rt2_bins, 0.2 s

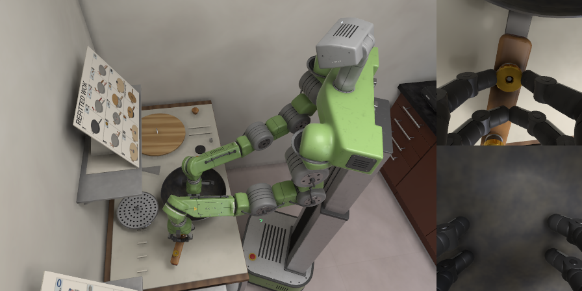R 490 148 30, 1 1 -100, -28 96 0, 70, tips 18 -43 146, 18 43 146, -18 43 146, -18 -44 147. L 463 379 104, 0 0 -100, -96 -27 0, 18, tips 18 16 146, 18 -17 146, -18 -6 142, -18 6 142. Base. Camera 200 825 1327, 16 -61 -78, -96 -29 2

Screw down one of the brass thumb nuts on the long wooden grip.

0 128 128 128 128 128 128 115 128 128 128 128 128 128 128 128 128 128 129 128 134 127 128 128 128 42 249 128 128 128 128 128 128 128 128 128 128 128 128 128 128 128
